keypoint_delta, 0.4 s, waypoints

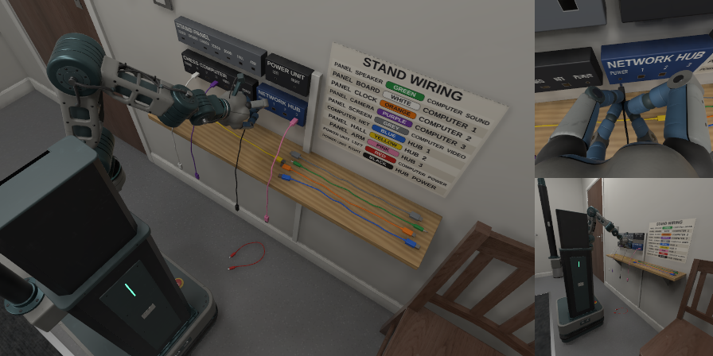R -46 768 849, 50 61 62, 23 59 -77, 7, tips 0 -13 158, 21 0 124, 0 13 160, -16 0 159. Base. Camera 1693, 0 80 61, 100 0 0

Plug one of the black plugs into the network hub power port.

R500500500502504495498495506t500499500i500500500m500493497r505500498 B500500500
